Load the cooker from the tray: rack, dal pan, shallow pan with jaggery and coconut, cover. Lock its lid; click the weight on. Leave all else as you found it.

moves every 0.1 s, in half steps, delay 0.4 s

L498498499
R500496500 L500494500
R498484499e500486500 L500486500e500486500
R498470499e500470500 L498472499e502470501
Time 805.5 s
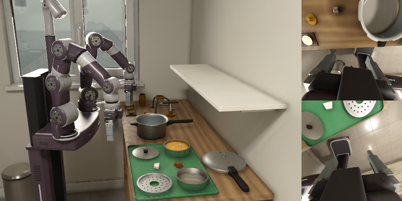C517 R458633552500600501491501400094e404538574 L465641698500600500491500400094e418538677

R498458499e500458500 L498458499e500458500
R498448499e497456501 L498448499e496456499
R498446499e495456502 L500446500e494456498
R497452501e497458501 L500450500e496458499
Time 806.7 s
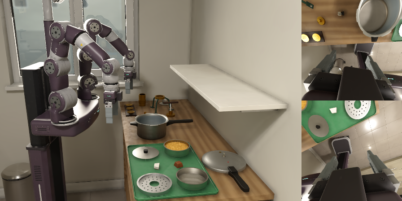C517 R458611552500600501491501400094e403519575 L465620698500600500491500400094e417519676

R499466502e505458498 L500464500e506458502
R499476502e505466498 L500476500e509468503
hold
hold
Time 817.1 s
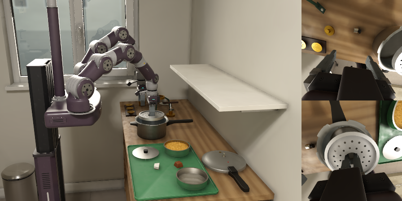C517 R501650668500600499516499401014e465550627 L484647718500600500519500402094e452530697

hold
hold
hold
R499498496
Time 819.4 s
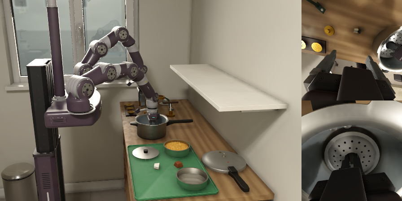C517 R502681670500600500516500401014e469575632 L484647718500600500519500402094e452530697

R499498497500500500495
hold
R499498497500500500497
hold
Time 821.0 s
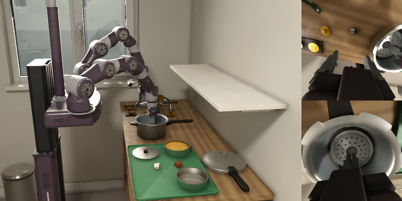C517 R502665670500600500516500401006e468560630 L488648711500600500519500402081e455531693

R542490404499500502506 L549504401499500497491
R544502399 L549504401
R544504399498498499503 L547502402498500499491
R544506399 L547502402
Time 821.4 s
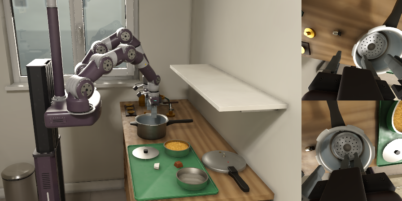C517 R507650660501600501516501401017e469547622 L498649691500600501519501402064e461532681

R543508401 L547504402499500497491
R543514401 L547504400
R543514401501498498500 L547504400499500497491
R543514401 L547504402
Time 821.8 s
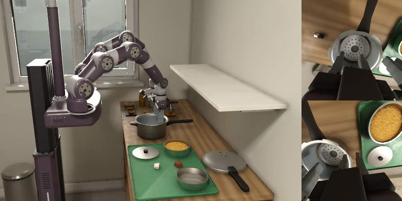C517 R517651639500600501517500401026e475545611 L509650671500600501519501402046e466536668

R543514401 L548508404
R542514403498498499500 L547516406
R542514404 L544524409
R540518410 L540534416
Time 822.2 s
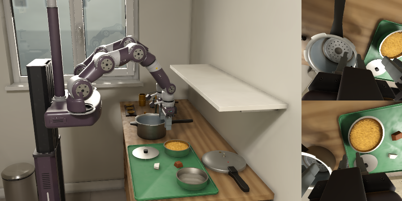C517 R525654621501600501518501402026e480545602 L518651653501600501520501402028e470541659

R536520421 L535540430499502497497
R522526450 L521538457499502497497
R507528479 L508534484
R499524497 L501524498
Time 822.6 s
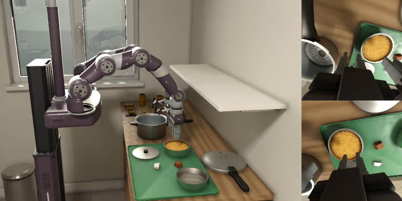C517 R535657601501600501519501402026e486549590 L529655634501600501520501402028e474552648

R499514504499500497500 L497516503
hold
R497500501
hold
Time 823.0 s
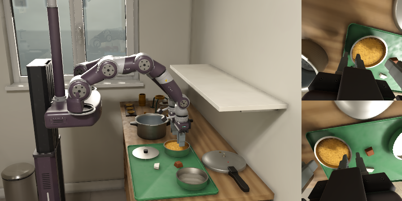C517 R539664592501600501519501402026e491556584 L533663626502600501519500402025e477566642

hold
L499498502
hold
R497498503
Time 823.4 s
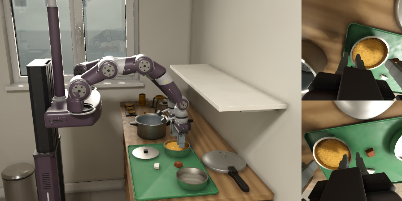C517 R539665592502600501519500402026e491556584 L533664626502600500519500402025e477566642

R498498506
hold
hold
hold
R497516503 L497518501
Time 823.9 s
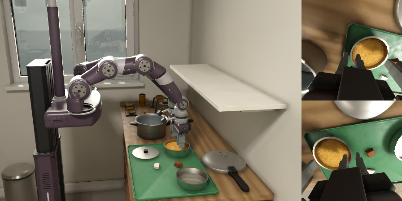C517 R539665592502600501519500402026e491556584 L533664626502600500519500402025e477567642

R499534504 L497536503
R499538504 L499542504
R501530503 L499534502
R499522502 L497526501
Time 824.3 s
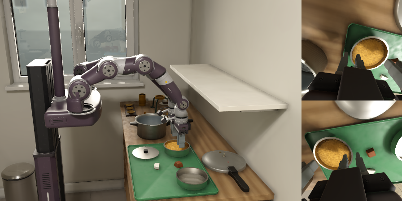C517 R540665593502600501519500402026e491556584 L533665626502600500519500402025e477567642

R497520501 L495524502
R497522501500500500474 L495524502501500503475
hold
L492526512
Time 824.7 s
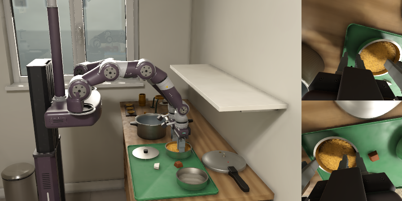C517 R540672593502600500519500402027e493562585 L534672626503600500519500402025e478573642

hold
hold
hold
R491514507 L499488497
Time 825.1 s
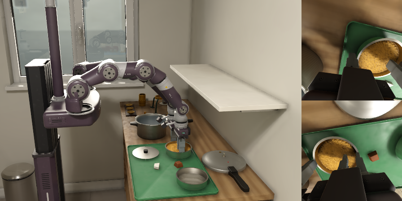C517 R540672593502600499519499402026e493563585 L533675626501600500519500402000e479576642

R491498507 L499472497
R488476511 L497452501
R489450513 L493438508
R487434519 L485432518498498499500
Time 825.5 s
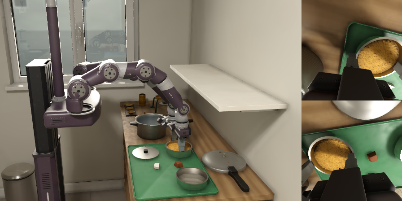C517 R541672592502600499519499402000e493563585 L533675627502600501519500402000e479577642

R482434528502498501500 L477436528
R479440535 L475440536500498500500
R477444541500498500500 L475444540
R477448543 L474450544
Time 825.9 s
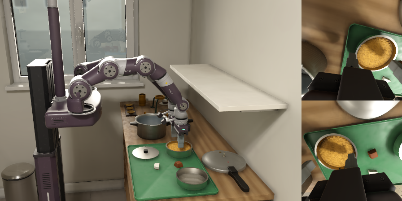C517 R539664595502600500519500402000e490555586 L532664628502600500519500402000e477565644

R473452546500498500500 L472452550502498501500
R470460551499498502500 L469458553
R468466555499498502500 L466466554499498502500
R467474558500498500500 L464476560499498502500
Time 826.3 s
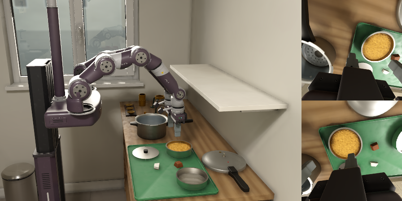C517 R535653602502600501520500402000e486547589 L528654635502600500520499402000e474554647

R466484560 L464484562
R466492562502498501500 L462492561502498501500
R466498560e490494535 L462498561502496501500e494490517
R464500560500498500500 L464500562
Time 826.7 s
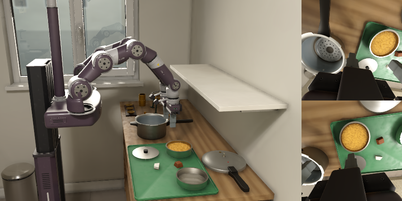C517 R528645614502600500522500402000e479539596 L521645647502600500522499402000e469540655

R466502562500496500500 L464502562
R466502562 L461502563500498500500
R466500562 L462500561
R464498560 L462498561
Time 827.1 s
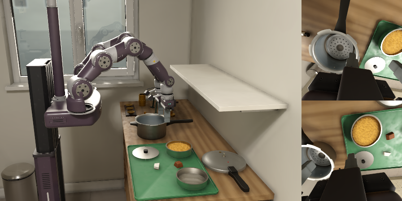C517 R521644627502600500523500403000e475537603 L513645660502600500523500403000e465535662

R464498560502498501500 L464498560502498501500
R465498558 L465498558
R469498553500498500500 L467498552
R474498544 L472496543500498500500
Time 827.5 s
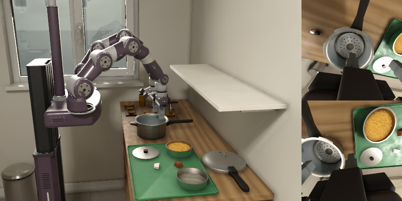C517 R514644640502600500524499403000e471538610 L505645673502600500524499403000e462532670

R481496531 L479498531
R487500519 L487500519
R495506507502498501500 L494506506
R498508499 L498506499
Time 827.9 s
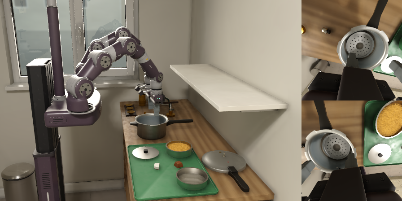C517 R507644651502600500525499403000e468540617 L498645684502600500525499403000e458529676

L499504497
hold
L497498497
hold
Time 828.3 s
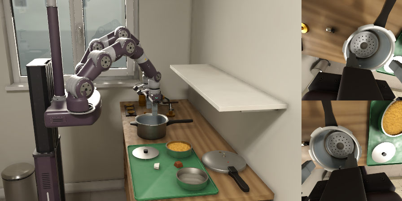C517 R506645654502600500526500403000e467540618 L497646687502600500526499403000e458529678

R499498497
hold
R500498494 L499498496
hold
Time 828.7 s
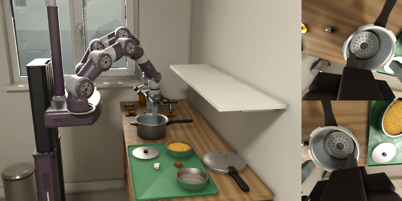C517 R506645654501600500526500403000e467541618 L497646687502600500526500403000e458530678

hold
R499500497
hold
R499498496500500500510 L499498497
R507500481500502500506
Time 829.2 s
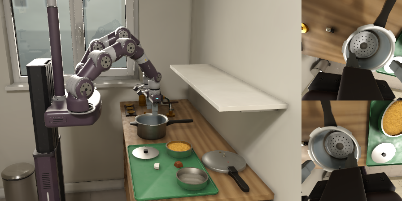C517 R506645653501600500526500404000e467541618 L497646686502600500526500403000e458530678

R517506464500502500506 L499498496500500500510
R530512438 L507500481500500500506
R541516419500502500503 L519502462
R547520406 L535504436502502501500
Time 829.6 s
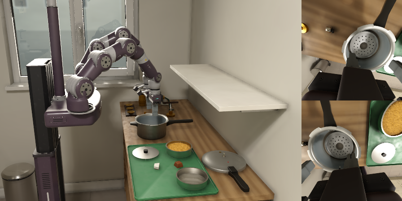C517 R506645653501600500526500403010e467541618 L497646686502600500526500403000e458530678

R551520403500504500505 L548506417500502500512
R551520403 L554508406500504500500
R550518405499504497504 L555508403500504500518
R550518405 L555510403
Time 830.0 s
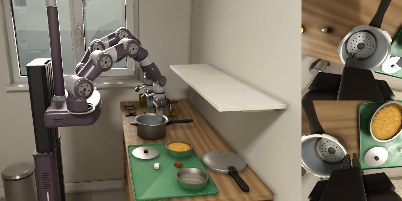C517 R515649637501600501524500403010e474541610 L501647679502600501525500403002e461532673

R550516405500502500504 L555508403499502497506
R550516405500504500500 L555510403499504497500
R550516405498504499504 L557514403
R549518409 L556522405498502499500
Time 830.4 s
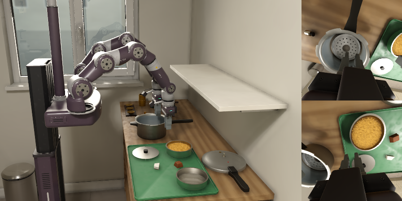C517 R525653620502600501522500402019e480544602 L512649662501600501523501403020e466536665

R545520418499502497500 L553526408498504499500
R530526445 L549534413
R511530474 L544538422497502497500
R501526496 L529540449497502497500
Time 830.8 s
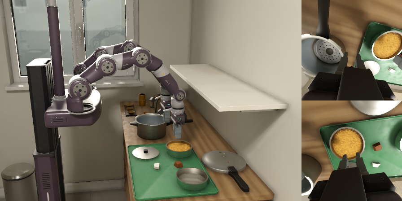C517 R538658598501600501520501402027e489551587 L526653640501600501521501402026e473550650

R499516504 L514536479
L503528497
R497500501 L499518502
hold
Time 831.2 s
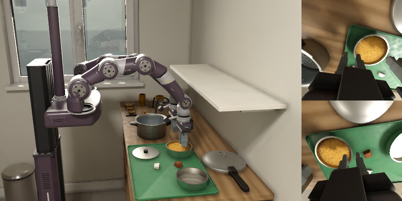C517 R542663590502600501519500402027e491556583 L535659625501600501520501402026e477564643

L497502501
hold
hold
hold
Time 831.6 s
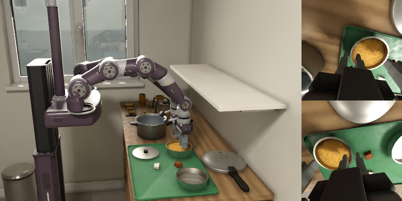C517 R542665590502600500519500402027e492558583 L536665624502600500519500402026e478572641

hold
R497498503 L497498503
R496496505 L496498505
R496496505
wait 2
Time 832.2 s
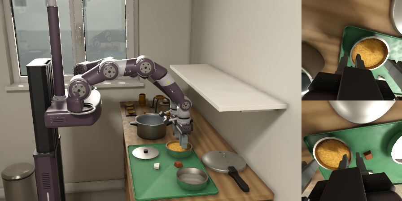C517 R543665590502600500519500402027e492558583 L536665624502600500519500402026e478572641

R497502501 L497500503
R497514501 L497514503
R498528499 L499528504
R498536499 L499536502
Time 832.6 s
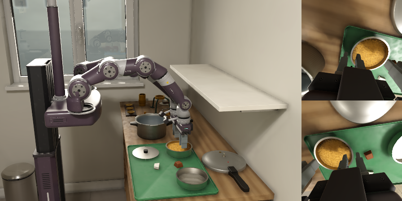C517 R542665591502600500519500402027e492557583 L536665624502600500519500402026e478572642

R500536500 L499536502
R497528501 L497526501
R497516501 L497516501
R497508501 L496508501
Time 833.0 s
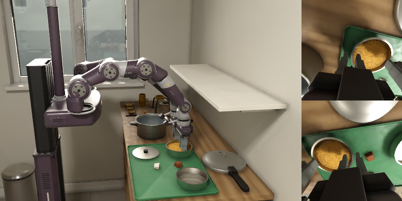C517 R542670591502600500519500402027e493562583 L536671625502600500519500402026e478576642

R497502501500500500473 L496504501500500500474
R497500501
hold
R498490499 L496492505
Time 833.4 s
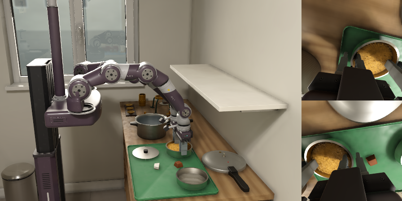C517 R542675591502600500519500402027e494566583 L536675625502600500519500402026e478580642

R498480499 L496482505
R498470499 L496470505
R498466499 L496466505
R498468499 L496470505
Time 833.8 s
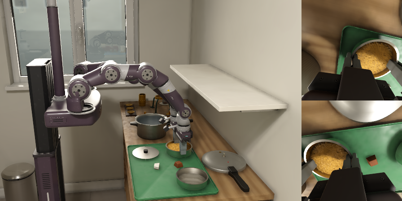C517 R542675591501600501520500402007e494566584 L536675624502600500518499402008e478581642

R499474497 L496476505
R498480499 L496482505
R499482497 L496484505
L496488505
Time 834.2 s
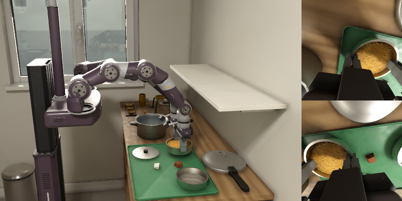C517 R542669591502600501521501402007e493561583 L536670624502600500518499402008e478575642

hold
hold
R493484508 L490484516
R487470519 L484472526
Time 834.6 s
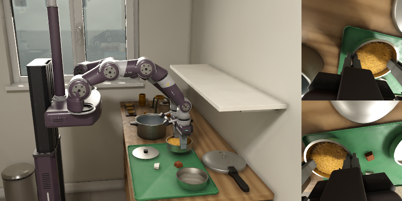C517 R542667591502600501521501402007e492559583 L536667624502600500518499402008e478573642

R482458528 L477460534
R477452534498502499500 L473454541502494501500
R477448536 L472448543
R476448538498502499500 L472448545
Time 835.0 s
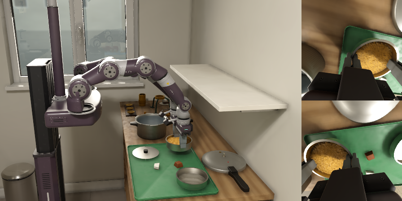C517 R541664593502600501521501402007e491557584 L535665626502600499518499402008e477569643

R476452538 L471452547
R475454542500500500500 L468456548501494503500
R474460544 L467460552
R471464547 L466466556
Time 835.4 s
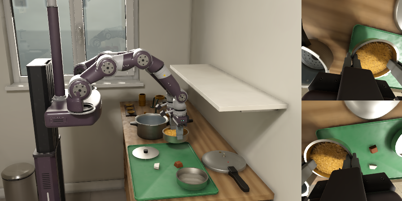C517 R537655601502600501521500402008e487548588 L530655633503600499519499402008e475555647

R468472550498502499500 L465472558
R467478552 L463480559504494501500
R466486554498500499500 L462486561
R466492554 L462492561
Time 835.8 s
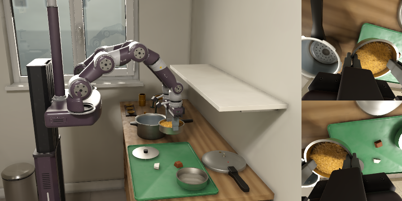C517 R532648609501600501523501403008e483543592 L525648642503600499520499402008e471547651

R466496554 L462496561501496503500
R467498552 L462500561501494503500
R467498552500500500500 L462500561
R466498554 L460500560
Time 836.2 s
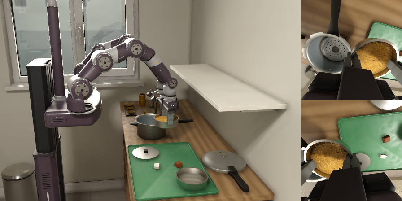C517 R526644620501600501524500403008e478539598 L518645653503600499521499402008e467539658

R466498554 L460500560
R466496554499502497500 L462498561504494501500
R467496552 L462498561
R467494552501502498500 L463498559
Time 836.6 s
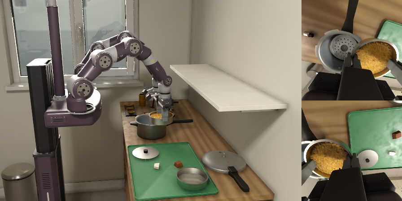C517 R518645634501600501525500403007e474539607 L510645666503600499522498403008e463534666

R468496548500500500500 L461498556503496503500
R472494543 L465496551
R478494533 L473496541
R485496520 L479498529
